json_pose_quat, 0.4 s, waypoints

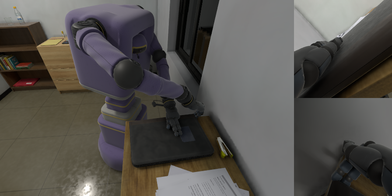R 569 -148 18, 4 5 -100, 92 39 6, 0, tips 44 84 67, 26 40 107, 7 40 107. L 472 -254 -21, 25 -38 -89, -51 73 -46, 23, tips 51 -88 64, 26 -126 88, 7 -126 88. Camera 551 -752 569, -31 73 -61, 93 38 -3
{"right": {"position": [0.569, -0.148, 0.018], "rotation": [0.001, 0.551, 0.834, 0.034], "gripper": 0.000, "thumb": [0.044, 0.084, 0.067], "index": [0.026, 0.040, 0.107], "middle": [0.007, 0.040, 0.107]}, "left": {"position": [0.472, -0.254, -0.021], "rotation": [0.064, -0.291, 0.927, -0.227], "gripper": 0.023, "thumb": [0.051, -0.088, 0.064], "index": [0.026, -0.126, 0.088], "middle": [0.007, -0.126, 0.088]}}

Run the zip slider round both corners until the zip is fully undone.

{"right": {"position": [0.569, -0.148, 0.025], "rotation": [0.000, 0.552, 0.833, 0.034], "index": [0.026, 0.039, 0.106], "middle": [0.007, 0.036, 0.105]}, "left": {"position": [0.472, -0.253, -0.020], "rotation": [0.062, -0.291, 0.930, -0.217], "gripper": 0.021, "thumb": [0.052, -0.088, 0.063], "index": [0.026, -0.124, 0.091], "middle": [0.007, -0.124, 0.091]}}
